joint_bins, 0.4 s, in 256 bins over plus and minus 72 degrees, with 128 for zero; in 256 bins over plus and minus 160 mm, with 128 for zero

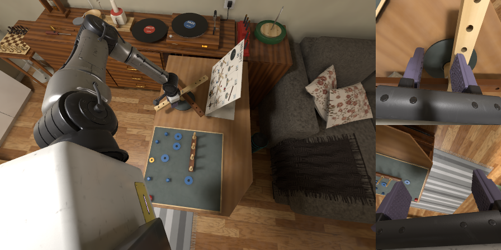R joints 89 46 -81 98 90 -98 52, 546 -251 513, 0 0 -100, 0 -100 0, 94. L joints 29 78 -80 99 67 -46 33, 289 514 135, -5 0 -100, -9 100 1, 42. Torso joints 543. Base. Head 66 68. Camera 183 52 907, 16 35 -92, 91 -41 0

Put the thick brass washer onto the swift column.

128 128 128 128 128 128 128 255 117 127 120 153 87 128 153 115 128 128 128 128 128 128
